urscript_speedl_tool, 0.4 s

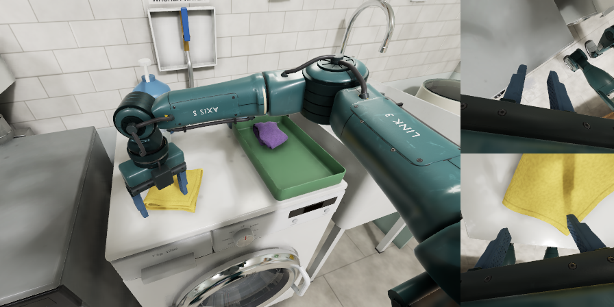R -145 381 310, 1 100 0, 77 -1 64, 85. L -430 286 147, 8 99 15, 88 0 -48, 32. Base. Head -20 39. Camera 1279, 0 63 78, 100 0 0

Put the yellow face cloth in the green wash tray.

speedl(in_tool([0.093, 0.091, -0.007, 0.00, 0.00, 0.00]), a=5) # right
rq_move(59) # right
speedl(in_tool([0.000, 0.000, 0.000, 0.00, 0.00, 0.00]), a=5) # left
rq_move(180) # left
set_base([0.000, 0.000, 0.000])
set_head([0.00, 0.00])
